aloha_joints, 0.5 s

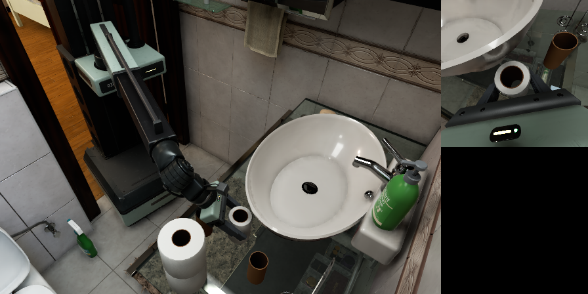R joints 13 343 36 -69 -64, 1012 -72 56, 47 46 -75, 70 -72 0, 67. Torso joints 533. Camera 1325 -420 809, -55 46 -69, 64 77 1
[0.223, 0.343, 0.635, -1.208, -1.115, 0.61, 0.533]

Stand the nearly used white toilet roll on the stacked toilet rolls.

[0.236, 0.337, 0.664, -1.204, -1.136, 0.57, 0.533]
